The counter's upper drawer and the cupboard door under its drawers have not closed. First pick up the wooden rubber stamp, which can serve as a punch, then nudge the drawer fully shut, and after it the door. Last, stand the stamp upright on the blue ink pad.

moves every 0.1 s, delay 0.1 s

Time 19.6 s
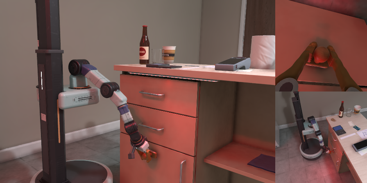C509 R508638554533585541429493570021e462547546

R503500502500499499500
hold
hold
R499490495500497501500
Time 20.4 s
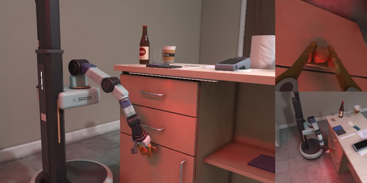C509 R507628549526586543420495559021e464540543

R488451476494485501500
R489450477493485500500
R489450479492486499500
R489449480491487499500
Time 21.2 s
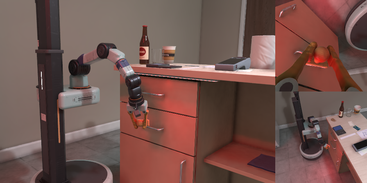C509 R499586531515595528403508524021e460501540

R495449487486487496500
R497450489486488496500
R499451492486488495500
R501453494485489495500
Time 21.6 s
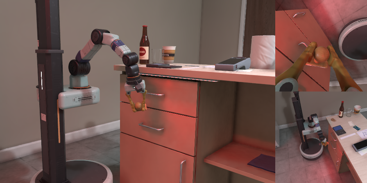C509 R497565525518598511402517504021e452485546

R503454497485489495500
R504455499485489495500
R506456501485489494500
R507457503485490494500
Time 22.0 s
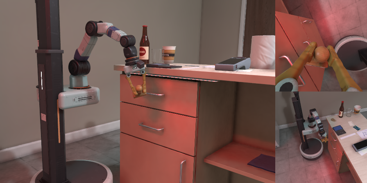C509 R498545524525597493404524484021e444476555

R508457505486490494500
R510458508486490494500
R511459511485490493500
R512460514485489493500
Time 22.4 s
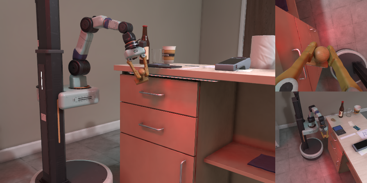C509 R502525527537589475411527463021e435470565

R513460517486489494500
R515462520486490494500
R516465523486489494500
R518468527485489494500
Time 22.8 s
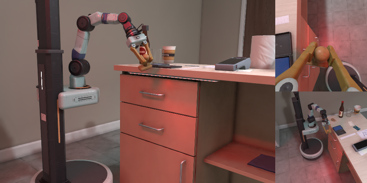C509 R507511534548580465419525447021e431469569

R520471530485489495500
R522476534484490496500
R523482537484491497500
R523488539484492497500
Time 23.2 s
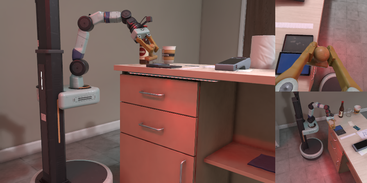C509 R515500547558568455429515431021e430468572

R522492538484493497500
R518495533486495497500
R514498526490496498500
R507500514494497499500
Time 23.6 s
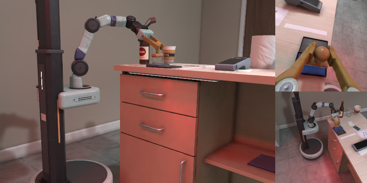C509 R524496562565555447436502423021e437470577

R502500504498499499500
R500500500
hold
hold
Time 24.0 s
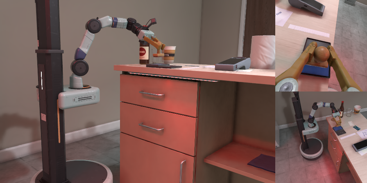C509 R525496565566552446437500422021e438471579

hold
R499504499
R499508499
R499514499
R500517500500500501500
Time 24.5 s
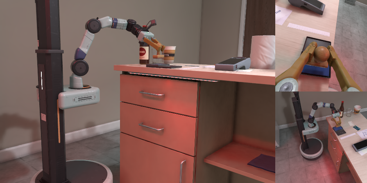C509 R525499565566552446437500422021e438471578

R500516500
R499512500
R499508500
R500505500
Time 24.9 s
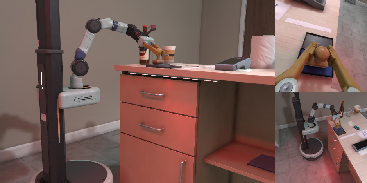C509 R524505564566553446437500422021e438471578

hold
R500501500
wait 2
R500501500500500500540
R500501500500500500540
R500501500500500500540
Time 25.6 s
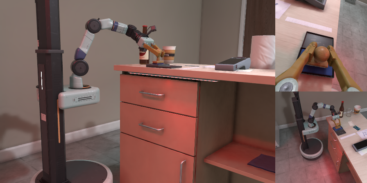C509 R524505565566553446437500422021e438471579

R500501500500500500540
R500500500500500500527
hold
hold
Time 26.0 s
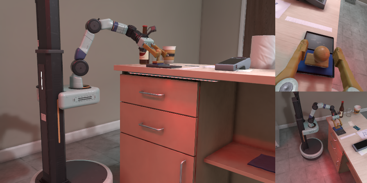C509 R524506565566553446437500422061e438471579

hold
hold
hold
R497496502
R493490506
